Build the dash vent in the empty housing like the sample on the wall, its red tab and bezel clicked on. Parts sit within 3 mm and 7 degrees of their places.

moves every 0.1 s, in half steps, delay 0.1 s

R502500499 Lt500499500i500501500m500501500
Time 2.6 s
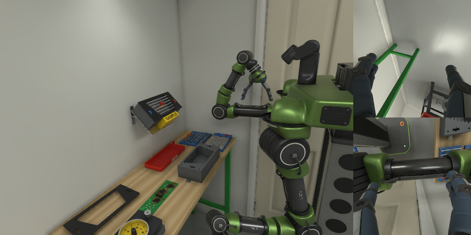C518 R608566515500600500416500554126t500425646i512574647m488574647e566589543 L513713381453588489576533444126t500575645i512426647m488426647e611671397

L489494515507498506500t500491500i500509500m500509500
L468486540514494514500t500488500i500512500m500512500
L450476575525492520500t500489500i500511500m500511500
L440470605533490524500t500489500i500511500m500511500
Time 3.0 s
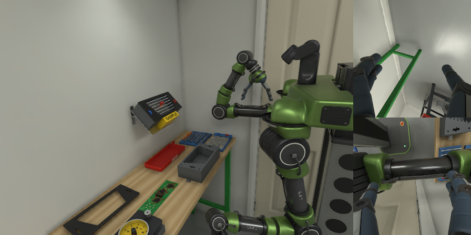C518 R608566515500600500416500554126t500425646i512574647m488574647e566589543 L509711386448585494575541448110t500564646i512437647m488437647e609672396

L455470629538492522500t500489500i500511500m500511500
L480474643539494519500t500489500i500511500m500511500
L514480647537498512500t500489500i500511500m500511500
L543488646534500504500t500489500i500511500m500511500
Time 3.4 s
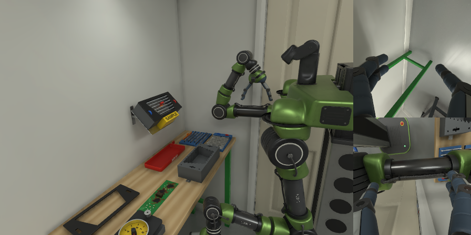C518 R608566515500600500416500554126t500425646i512574647m488574647e566589543 L503707410439579508571559462085t500552646i512450647m488450647e606672391

L567496639531502497500t500489500i500511500m500511500
L583502633527504492500t500489500i500511500m500511500
L596508626525506486500t500489500i500512500m500512500
L601510622521508483500t500488500i500512500m500512500
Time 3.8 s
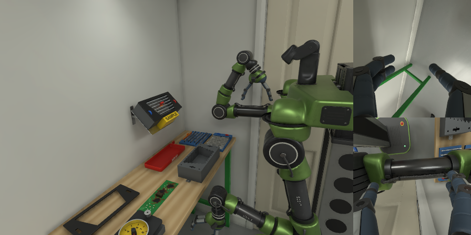C518 R608566515500600500416500554126t500425646i512574647m488574647e566589543 L516707433442578521573562471059t500539646i512463647m488463647e607671382

L605512618519506478500t500488500i500512500m500512500
L605510616519506476500t500487500i500513500m500513500
L605508618517504472500t500487500i500513500m500513500
L605504618514502471500t500487500i500513500m500513500
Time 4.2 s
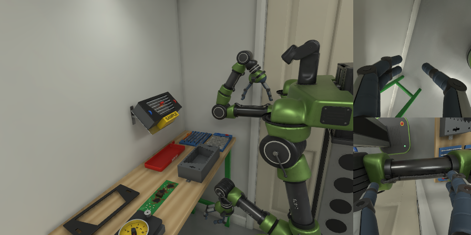C518 R608566515500600500416500554126t500425646i512574647m488574647e566589543 L534709453453583531580555475030t500524646i512477647m488477647e601671376

L605498618511500468500t500497499i500502499m500502499
L607494617509498467500t500486494i500511496m500511496
L610486614506496466500t500495500i500505500m500505500
L615482608502494467500t500489496i500509497m500509497
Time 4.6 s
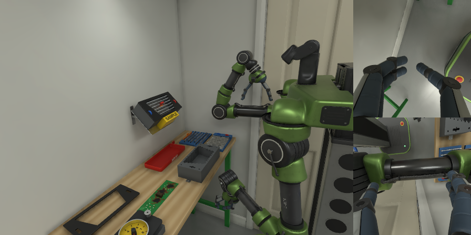C518 R608566515500600500416500554126t500425646i512574647m488574647e566589543 L552708473468588535589541479008t500511643i512487645m488487645e590674382

L621476601497492469500t500480490i500517493m500517493
L625474597491490471500t500502501i500499501m500499501
L628470594488490475500t500496499i500504499m500504499
L628468592486488480500t500510506i500493504m500493504
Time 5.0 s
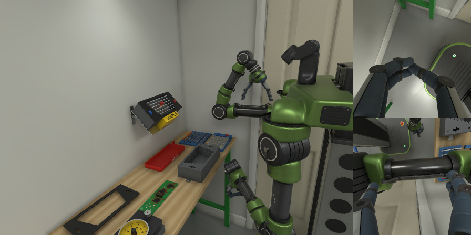C518 R608566515500600500416500554126t500425646i512574647m488574647e566589543 L573704490481594529595525483000t500506642i512492644m488492644e583675397

L628464592484488487500i500496502m500496502
L628462592486486492500
L631458589491486499500
L631454584496484506500
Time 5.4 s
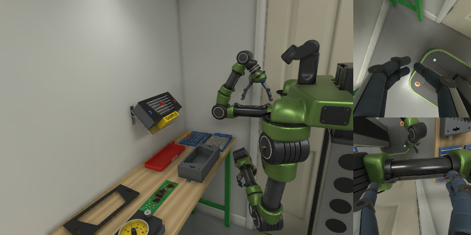C518 R608566515500600500416500554126t500425646i512574647m488574647e566589543 L595698505484597520598519489006t500512646i512489646m488489646e584673416

L631450574502484510500t500501500
L631450563509482513500
L618456545513484512500
R500498496 L598464531514486509500
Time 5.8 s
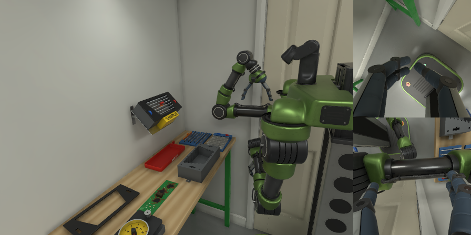C518 R608566515500600500416500554126t500425646i512574647m488574647e566589543 L617690517474595520597526499007t500513646i512489646m488489646e593669430

L564474516511492506500
L533486507508496503500
L511494502
hold
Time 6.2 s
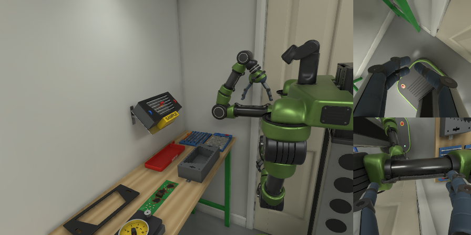C518 R608566515500600500416500554126t500425646i512574647m488574647e566589543 L625687519471593524596529504007t500513646i512489646m488489646e597667432

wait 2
R503496497 L499496498
R501490497e501492502 L499490496e497492499
R501482497e500484500 L499482498e500482500
R500470496e500474500 L501472497e499470498
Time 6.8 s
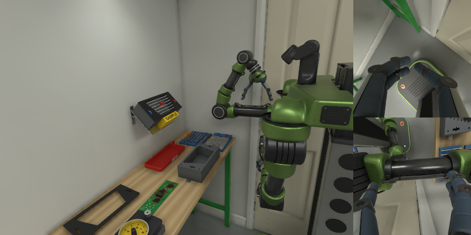C518 R608565515500600500416500554126t500425646i512574647m488574647e566587543 L625686519471593524596529504007t500513646i512489646m488489646e597666432

R500462496e500464500 L501462497e500462500
R500452496e500454500 L501452497e500454500
R500444496e500446500 L501442497e501448502
R501434497e501436502 L501434497e500444506
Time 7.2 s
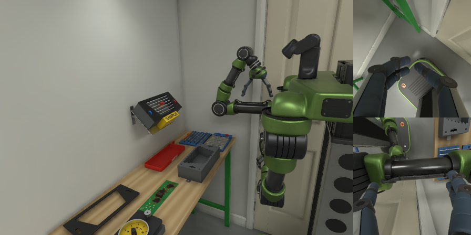C518 R608558515500600500416500554126t500425646i512574647m488574647e566580543 L625680519471593524596529504007t500513646i512489646m488489646e597659432

R501438497e501440502 L501438497e501446504
R501442497e501446502 L499444498e499448503
R500448496e500452500 L499448498e498448501
R500448496e500450500 L499446498e498446501
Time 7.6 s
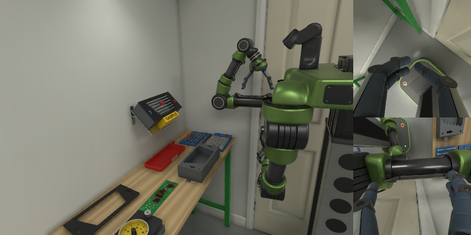C518 R608548515500600500416500554126t500425646i512574647m488574647e566570543 L625669519471593524596529504007t500513646i512489646m488489646e597650433

R500446496e500450500 L501446497e500446500
R500444496e501448502 L501444497e500446500
R501444497e501446502 L501444497e500446500
R501446497e501448502 L501446497e500446500
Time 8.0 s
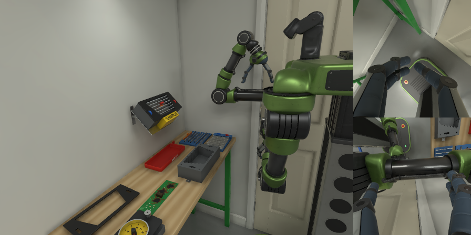C518 R608539515500600500416500554126t500425646i512574647m488574647e565560543 L625660519471593524596529504007t500513646i512489646m488489646e597640433

R501446497e501448502 L499444498e498446501
R500446496e500450500 L499446498e498446501
R500444496e500446500 L499444498e498446501
R500446496e500448500 L501446497e500446500
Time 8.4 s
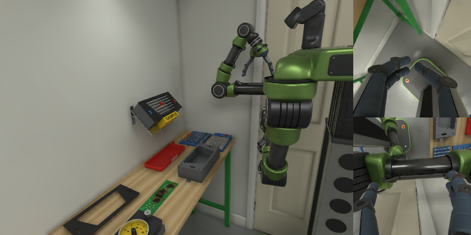C518 R608529515500600500416500554126t500425646i512574647m488574647e565551543 L625651519471593524596529504007t500513646i512489646m488489646e597631433

R500444496e501448502 L501444497e500446500
R500446496e501450502 L501446497e500446500
R501446497e501448502 L501446497e500446500
R503446497e501448502 L501446497e500446500
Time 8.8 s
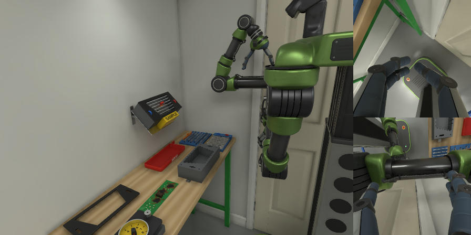C518 R608520515500600500416500554126t500425646i512574647m488574647e565542543 L625642519471593524596529504007t500513646i512489646m488489646e597622433

R503444497e501448502 L501446497e500446500
R502444495e500448500 L501446497e500446500
R500446496e500450500 L501446497e498446501
R500446496e500450500 L501446497e498446501
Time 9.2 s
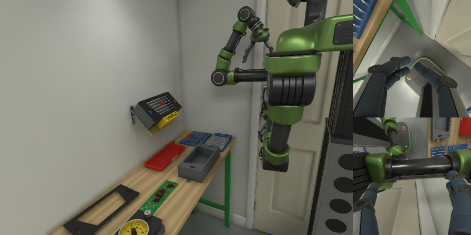C518 R608511515500600500416500554126t500425646i512574647m488574647e566533543 L625632519471593524596529504007t500513646i512489646m488489646e597613433

R500446496e500450500 L499446498e498446501
R500444496e500448500 L499444498e498446501
R500446496e500448500 L499444496e498446501
R500444496e500448500 L500444496e500446500
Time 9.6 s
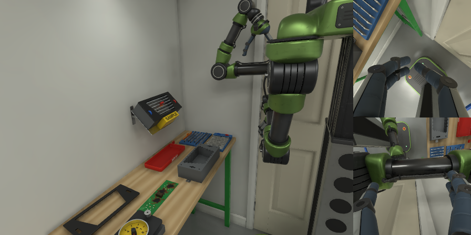C518 R608502515500600500416500554126t500425646i512574647m488574647e565524543 L625623520471593524596529504007t500513646i512489646m488489646e597604433

R500448496e501450502 L500448496e500446500
R500454496e503456501 L501454497e499448498
R501462497e503466501 L501462497e499454496
R501472497e503476501 L501472497e499466496
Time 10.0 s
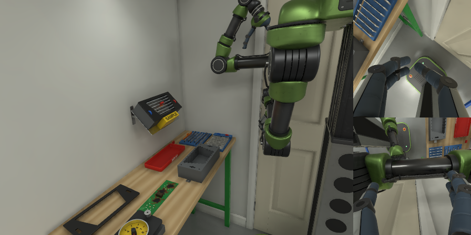C518 R608493515500600500416500554126t500425646i512574647m488574647e566516543 L625615519471593524596529504007t500513646i512489646m488489646e597595432

hold
hold
hold
hold
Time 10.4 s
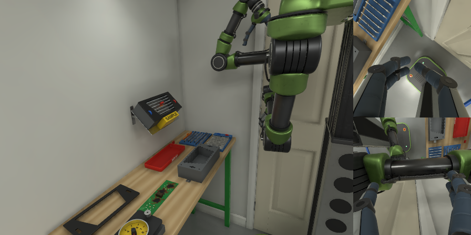C518 R608491515500600500416500554126t500425646i512574647m488574647e566514543 L625613519471593524596529504007t500513646i512489646m488489646e597593432

B501500500
B506498502
B515496505
R497498499 B526493509
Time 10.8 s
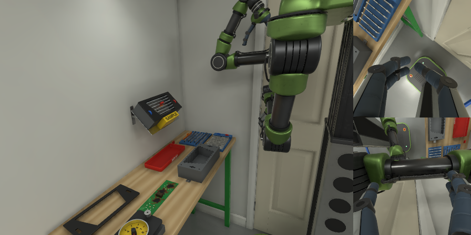C518 R607491516500600500416500554126t500425646i512574647m488574647e563514544 L623612521471592524596529505007t500513646i512489646m488489646e595593434

B535491512
B544489515
B550488517
B555487519
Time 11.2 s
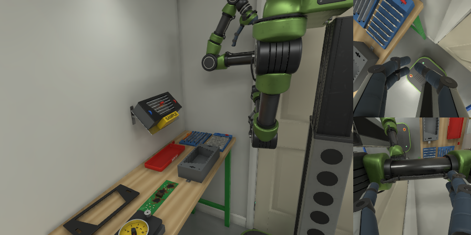C518 R591491528500600500413500550126t500425646i512574647m488574647e547514554 L607612534470593523595529509007t500513646i512489646m488489646e583593445

B557486520
B558485520
B556486519
B553487518
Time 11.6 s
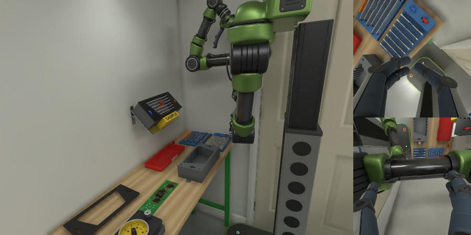C518 R568491544500600500411500545126t500425646i512574647m488574647e523514567 L584612550469593521595529514007t500513646i512489646m488489646e566593460

B548489516
B541490514
B532492511
B522494508
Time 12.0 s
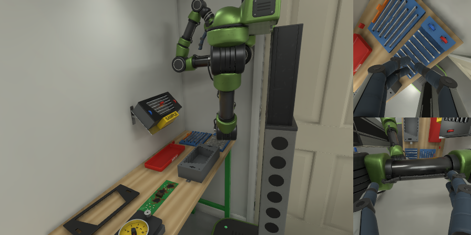C518 R550491554501600500409501541126t500425646i512574647m488574647e505513575 L567612561468593519594529518007t500513646i512489646m488489646e552593470

B511497504
hold
hold
hold
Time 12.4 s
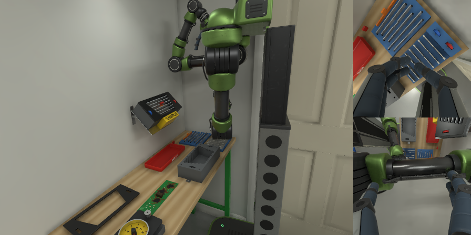C518 R549491555500600500409500541126t500425646i512574647m488574647e502513576 L565612562468593519594529519007t500513646i512489646m488489646e550593472

L497498499
hold
hold
hold
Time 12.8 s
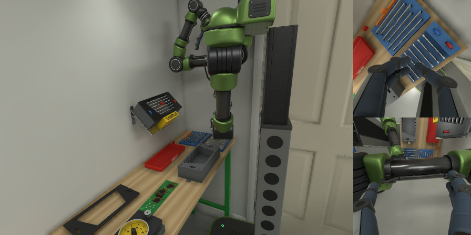C518 R548491555500600500409500541126t500425646i512574647m488574647e503514576 L564612562468593519594529519007t500513646i512489646m488489646e550592472

hold
hold
hold
hold
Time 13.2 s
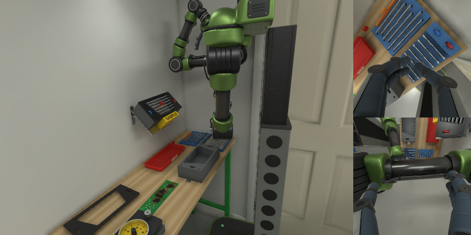C518 R549491555500600500409500541126t500425646i512574647m488574647e502514576 L565612562468593519594529519007t500513646i512489646m488489646e550593472

hold
L486522486499482492500
L472546472498462484500
L459568460499446475500
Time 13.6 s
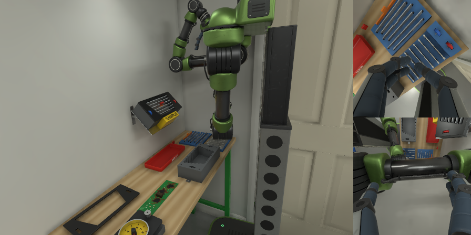C518 R549491555500600500409500541126t500425646i512574647m488574647e502514576 L563615561470594516593526526007t500513646i512489646m488489646e549594469

L455574455500438472500
L452578454499436470500
L452580452497436471500
L452582454497436471500
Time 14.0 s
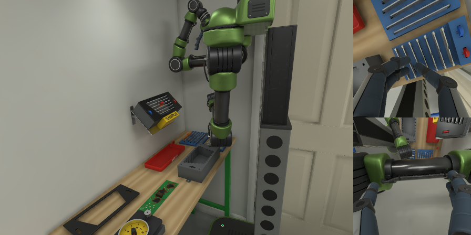C518 R548491555500600500409500541126t500425646i512574647m488574647e502514576 L555629553482598506580511559007t500513646i512489646m488489646e544598458

L452580454497438471500
L458570458499444475500
L466556466498454479500
L481534477499470487500
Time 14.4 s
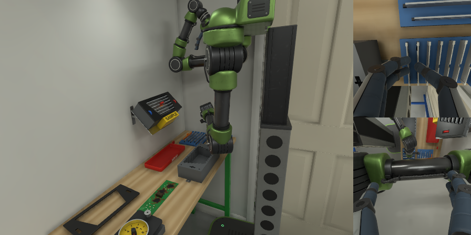C518 R548491555500600500409500541126t500425646i512574647m488574647e503514577 L547641546497600500557501582007t500513646i512489646m488489646e542600446

L491516488
hold
hold
hold
